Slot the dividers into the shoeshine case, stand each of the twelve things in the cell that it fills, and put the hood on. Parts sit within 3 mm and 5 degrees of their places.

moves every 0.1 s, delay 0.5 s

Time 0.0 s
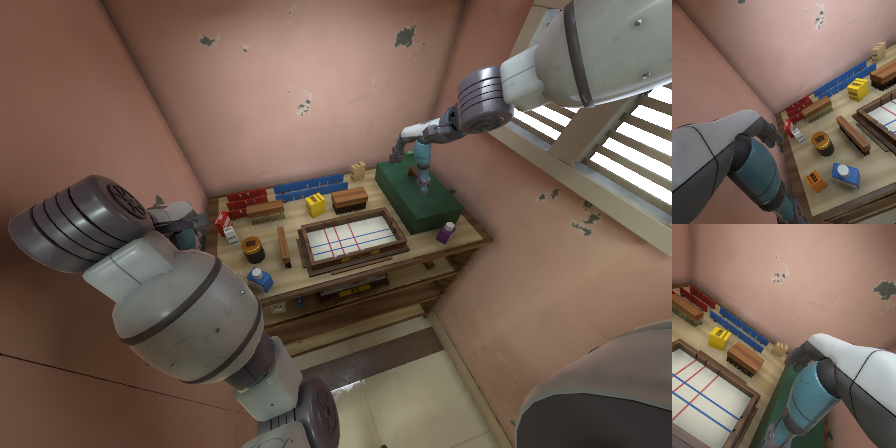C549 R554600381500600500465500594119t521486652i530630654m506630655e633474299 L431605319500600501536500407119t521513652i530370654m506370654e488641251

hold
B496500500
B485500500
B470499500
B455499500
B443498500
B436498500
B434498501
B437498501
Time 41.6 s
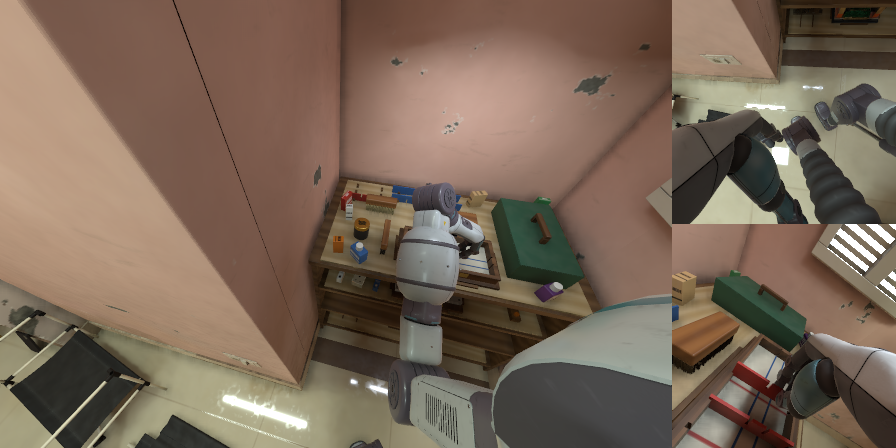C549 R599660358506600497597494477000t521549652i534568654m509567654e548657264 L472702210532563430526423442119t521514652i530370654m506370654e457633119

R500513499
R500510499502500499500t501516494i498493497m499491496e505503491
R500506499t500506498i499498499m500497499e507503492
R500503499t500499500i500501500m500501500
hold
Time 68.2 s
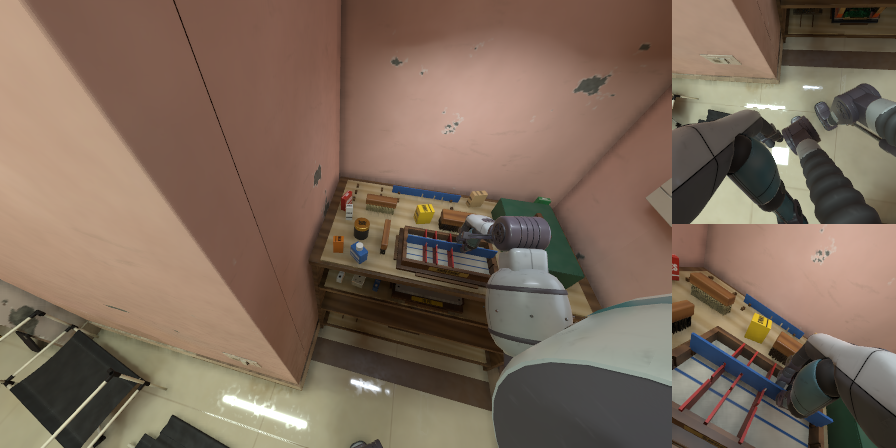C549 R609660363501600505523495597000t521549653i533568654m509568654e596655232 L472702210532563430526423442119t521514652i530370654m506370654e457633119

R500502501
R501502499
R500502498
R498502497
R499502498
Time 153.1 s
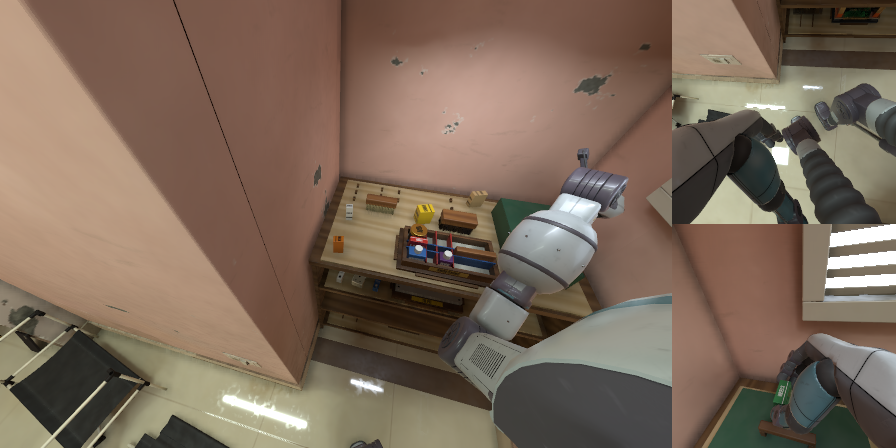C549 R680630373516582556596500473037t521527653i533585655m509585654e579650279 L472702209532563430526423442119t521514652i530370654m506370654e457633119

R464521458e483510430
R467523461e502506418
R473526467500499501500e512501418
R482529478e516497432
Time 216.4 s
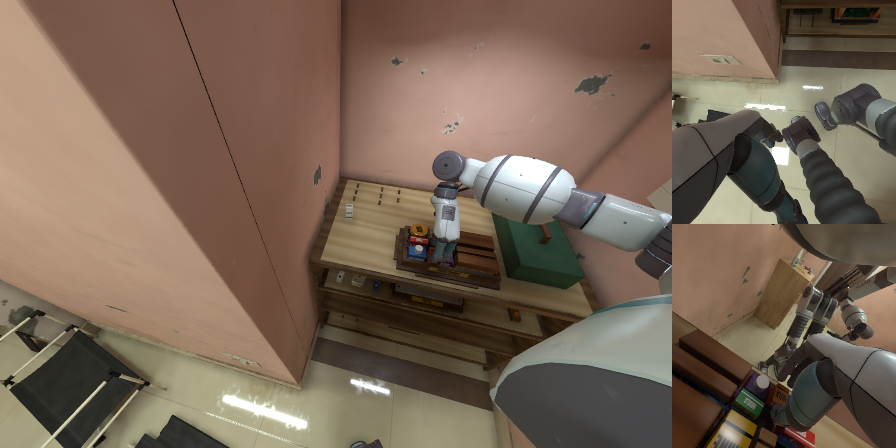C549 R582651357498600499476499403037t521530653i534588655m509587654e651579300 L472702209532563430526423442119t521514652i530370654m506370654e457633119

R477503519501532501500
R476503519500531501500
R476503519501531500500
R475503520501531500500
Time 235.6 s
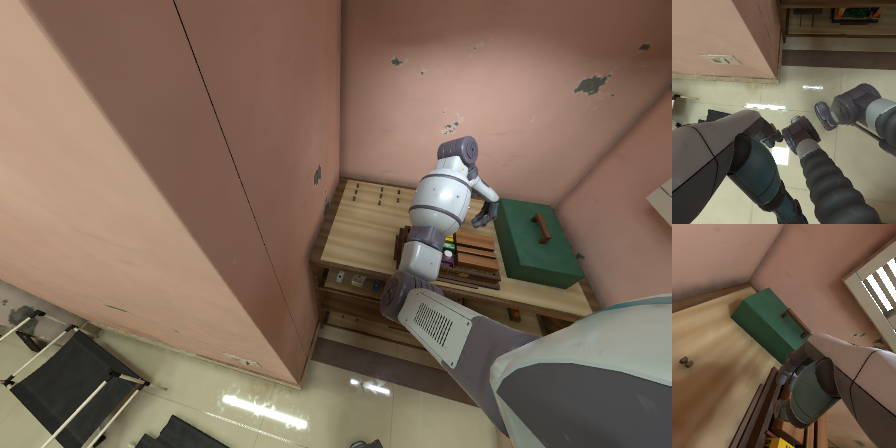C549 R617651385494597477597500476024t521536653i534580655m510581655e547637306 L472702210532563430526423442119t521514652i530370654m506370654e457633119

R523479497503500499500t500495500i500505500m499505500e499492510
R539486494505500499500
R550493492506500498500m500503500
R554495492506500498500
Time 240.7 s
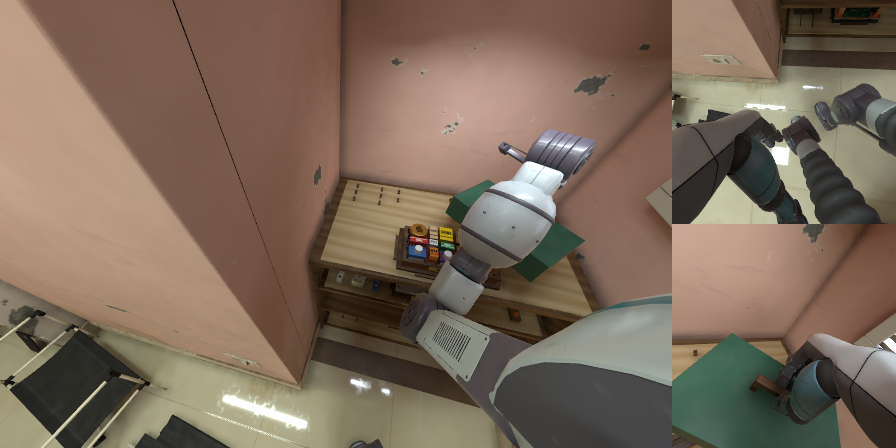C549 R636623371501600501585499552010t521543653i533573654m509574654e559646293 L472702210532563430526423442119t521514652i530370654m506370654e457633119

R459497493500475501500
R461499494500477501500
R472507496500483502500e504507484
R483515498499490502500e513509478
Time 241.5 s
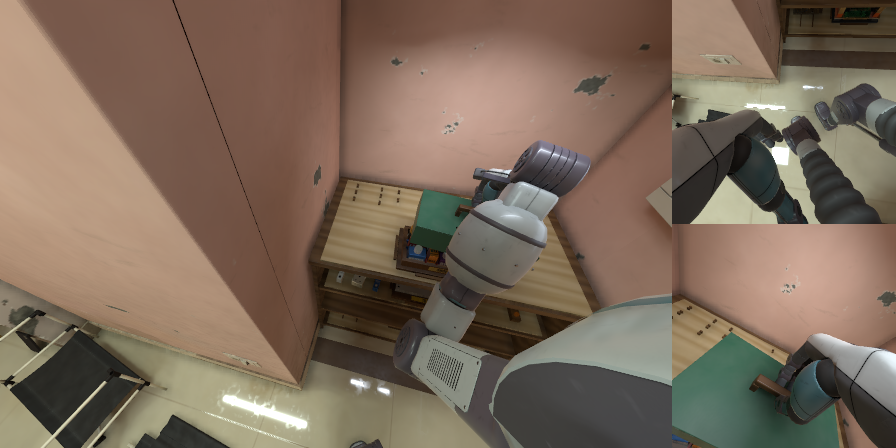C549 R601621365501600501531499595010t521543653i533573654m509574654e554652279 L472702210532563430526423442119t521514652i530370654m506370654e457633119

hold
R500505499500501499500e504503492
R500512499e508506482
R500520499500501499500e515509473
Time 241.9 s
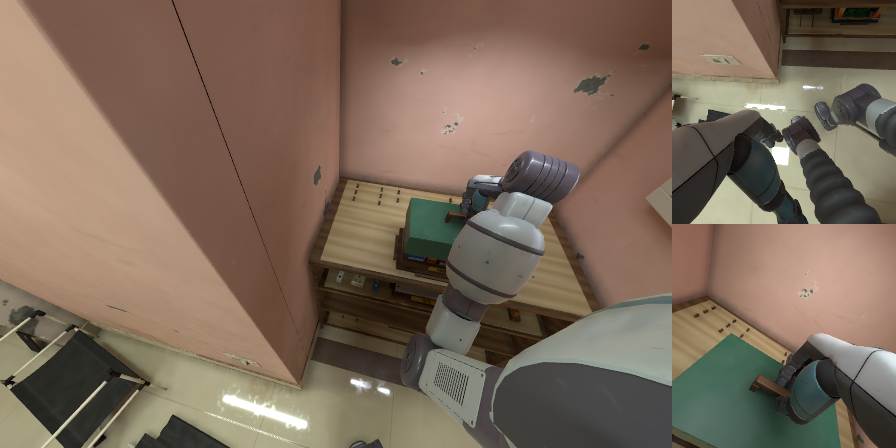C549 R598625365500600500525500597010t521543653i533573654m509574654e557654275 L471702210532564430526423442119t521514652i530370654m506370654e457633119

R500521499e520508470
R500522499e525507470
R500516500e525505475
R500510500m499489495e516503485
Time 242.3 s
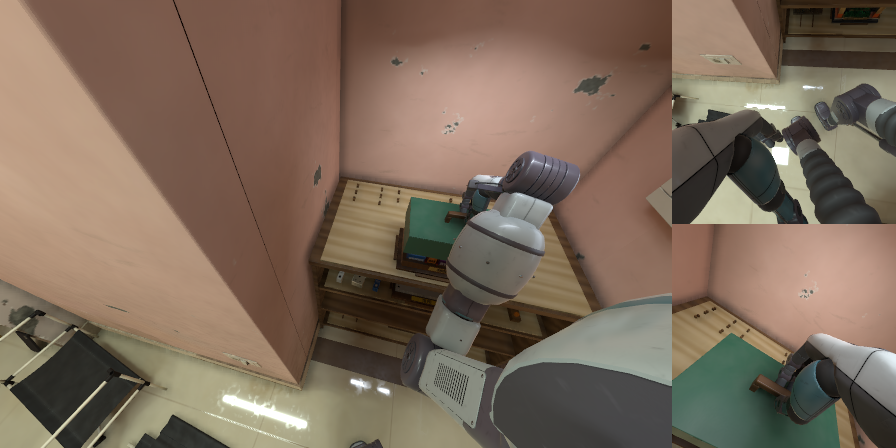C549 R598626364500600500525500597010t521543653i533573654m509574654e558655274 L472702210532563430526423442119t521514652i530370654m506370654e457633119

hold
hold
hold
hold
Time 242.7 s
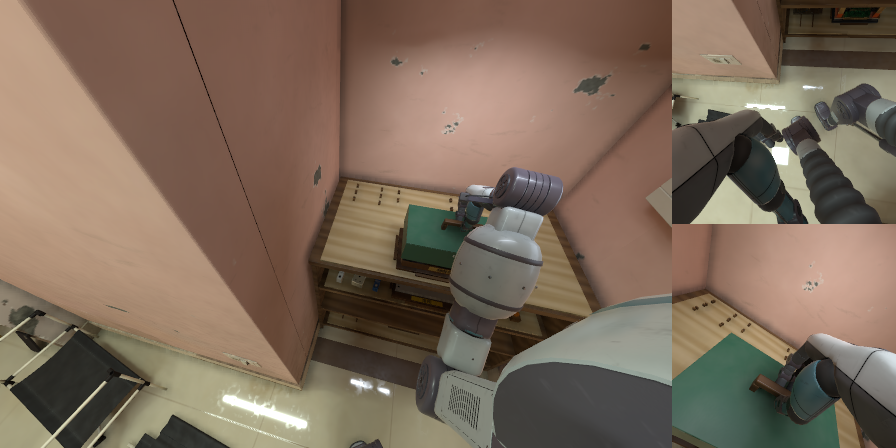C549 R598635364501600500526500596010t521543653i533573654m509574654e568658260 L472702210532563430526423442119t521514652i530370654m506370654e457633119

R500502500500499500500e507500495
R500506501500498500500e513500490
R501510501e515501486
R501513500e513502485
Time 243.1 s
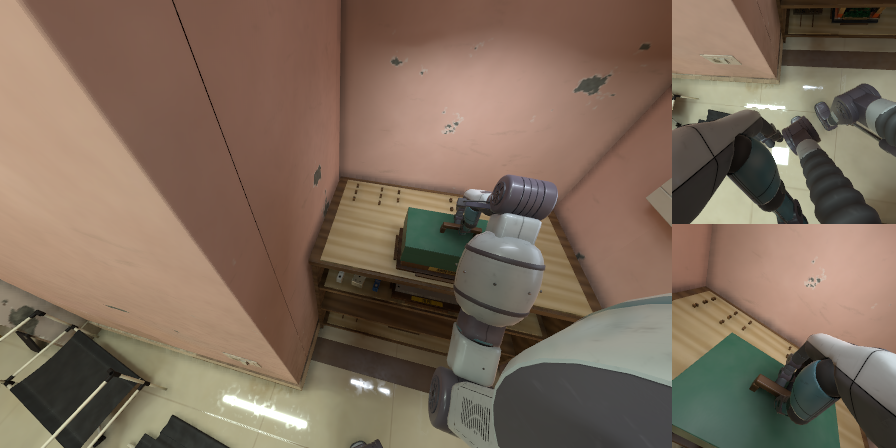C549 R598637364501600500526499596010t521543653i533573654m508574654e569658259 L472702210532563430526423442119t521514652i530370654m506370654e457633119

R500513500e513502484
R500513499e513501484
R500510500e513500486
R500509499t502516494i499492497m500492496e513500488
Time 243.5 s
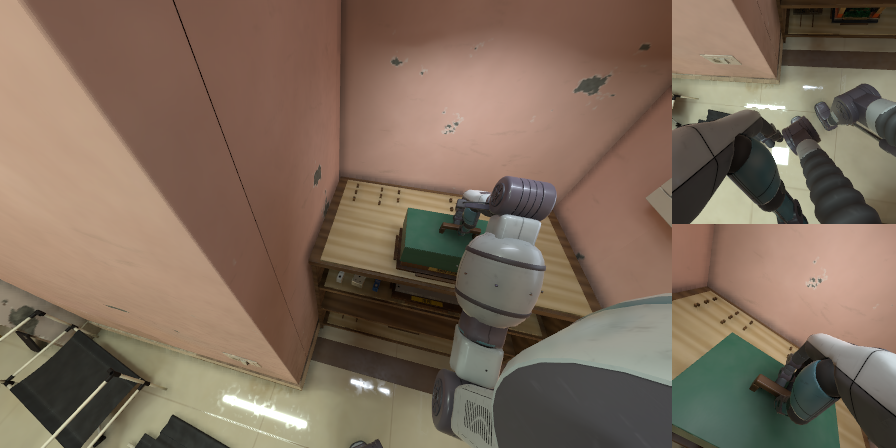C549 R598639365501600500525499597010t521543653i533573654m508574654e573658256 L472702210532563430526423442119t521514652i530370654m506370654e457633119

R500504500t500506498i500497499m500497499e509500493
Rt500499500i500501500m500501500
hold
Ri500501500m500501500
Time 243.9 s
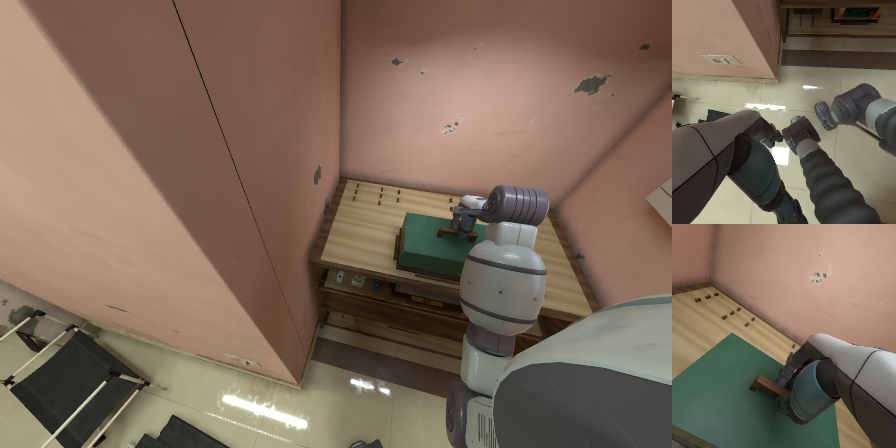C549 R598644365501600500525499597010t521543653i533573654m508574654e578658250 L472702210532563430526423442119t521514652i530370654m506370654e457633119

Rt500499500i500501500m500501500
Rt500497500i500503500m500503500
Rt500493500i500507500m500507500
Ri500506500m500506500
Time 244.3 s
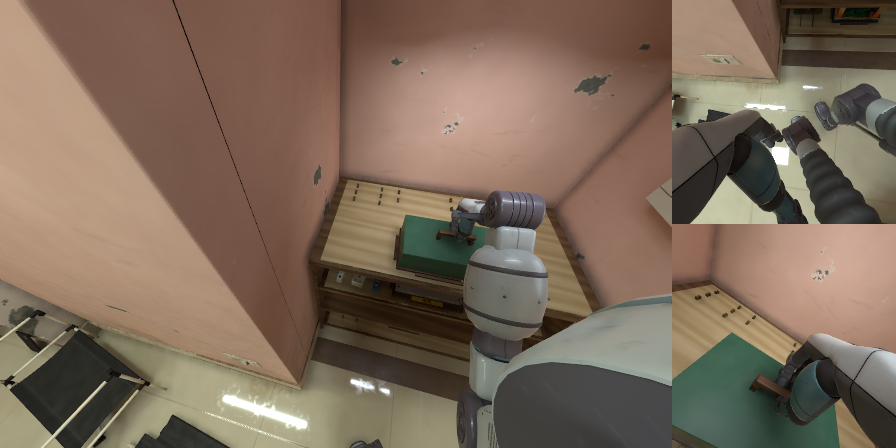C549 R599646365501600501525499597014t521541653i533575654m508575654e581658248 L472702210532563430526423442119t521514652i530370654m506370654e457633119

hold
hold
Rm501500500
hold
hold
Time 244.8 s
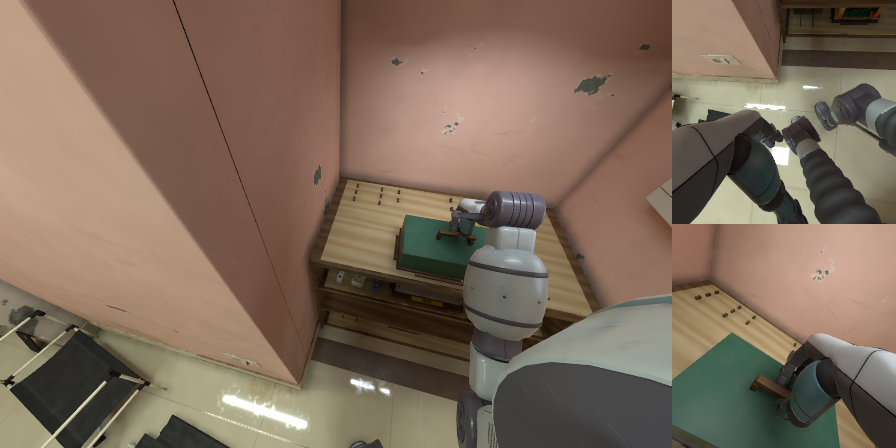C549 R598646364501600501525499597023t521536653i533580654m508580654e581658248 L472702210532563430526423442119t521514652i530370654m506370654e457633119

R500491500e515497502
R500480500e529493506
R501465498e529490516
R501457493t501498500i500503500m500503500e519491522
R504461478t501494500i500506500m500506500
R507473463t500491500i500509500m500509500
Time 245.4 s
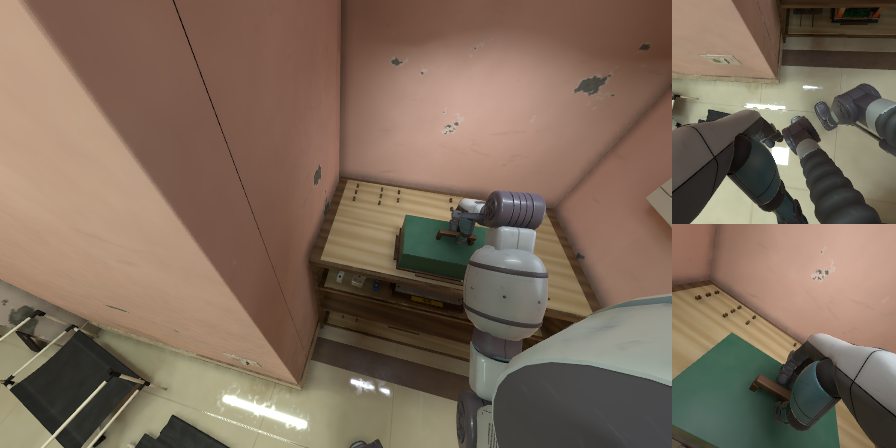C549 R598645364501600500525499597028t521534653i533582654m509582654e582658248 L472702210532563430526423442119t521514652i530370654m506370654e457633119

R509485460t500491500i500509500m500508500
R508492467
R504498482
R501500494
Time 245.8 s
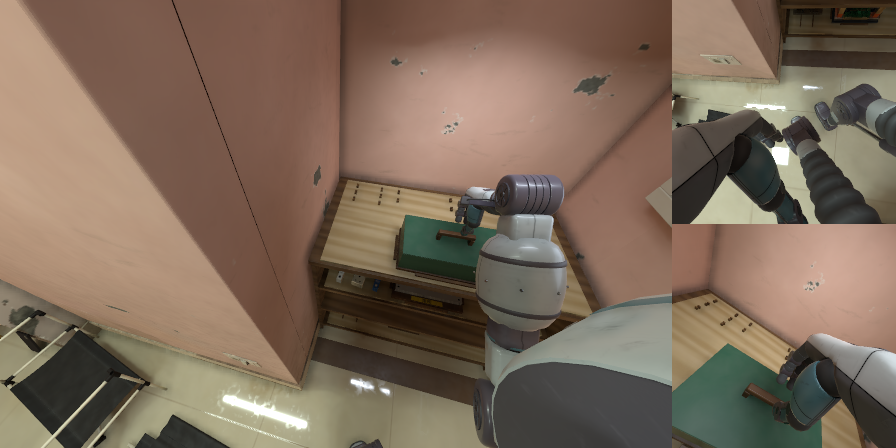C549 R599632363501600501525499597030t521533653i533583654m509584654e590655253 L472702210532564430526423442119t521514652i530370654m506370654e457633119

hold
hold
hold
hold
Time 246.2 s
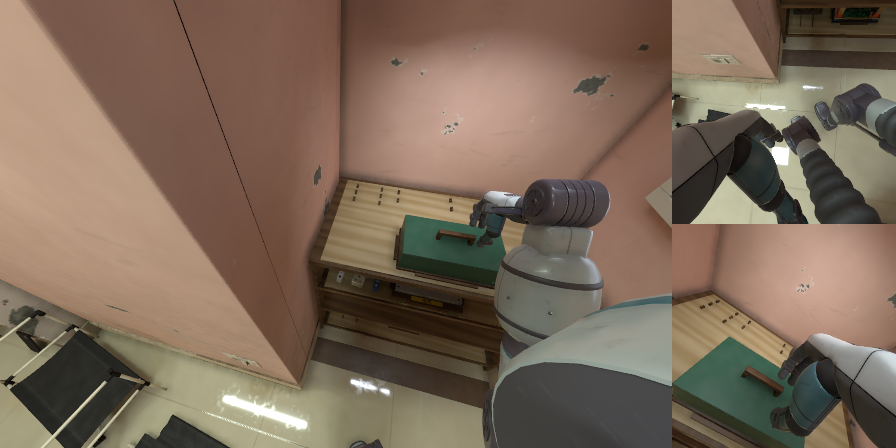C549 R602626348501600501525499597049t521523653i533593654m509593654e593655247 L472702210532564430526423442119t521514652i530370654m506370654e457633119

hold
hold
hold
hold
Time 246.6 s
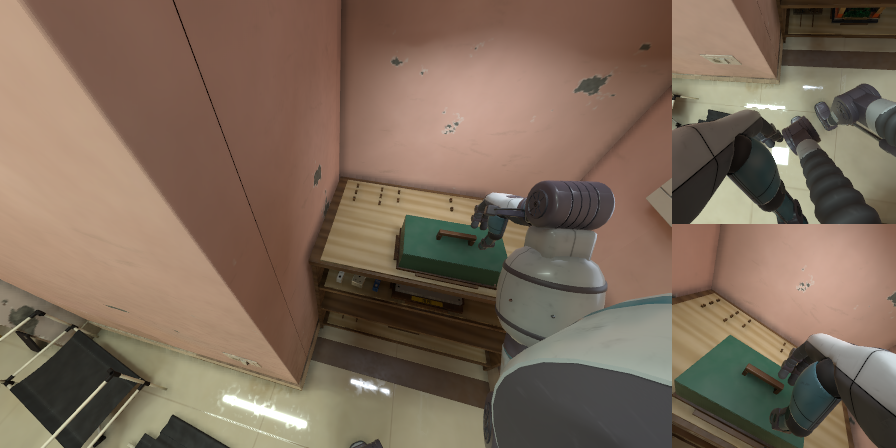C549 R602626348501600500525499597050t521523653i533594654m509593654e593655247 L472702210532563430526423442119t521514652i530370654m506370654e457633119

hold
hold
hold
hold
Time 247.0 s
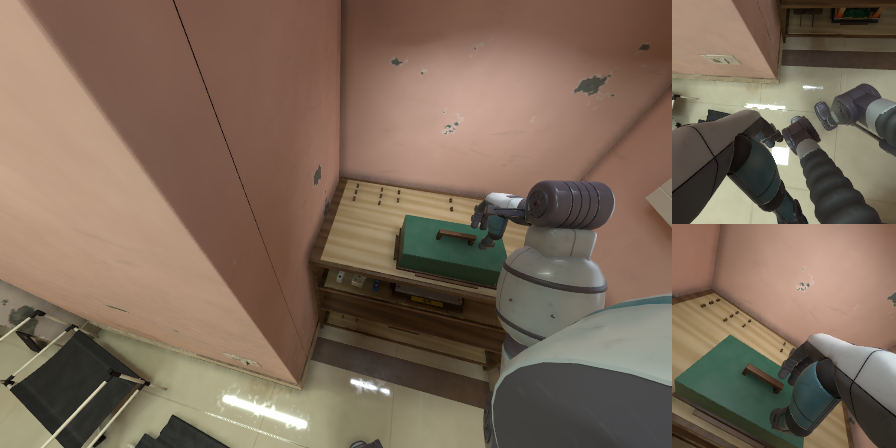C549 R602626348501600500525499597050t521523653i533594654m509593654e593655247 L472702210532563430526423442119t521514652i530370654m506370654e457633119

hold
hold
hold
hold
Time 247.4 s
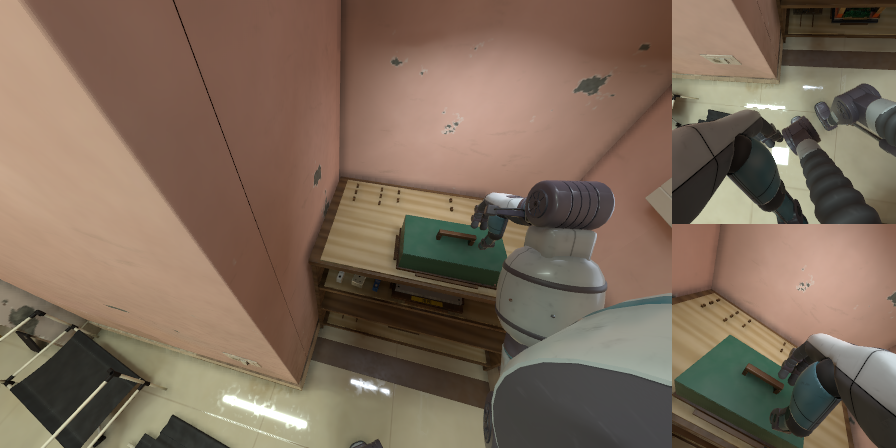C549 R602626348501600500525499597050t521523653i533594654m509593654e593655247 L472702210532563430526423442119t521514652i530370654m506370654e457633119

done
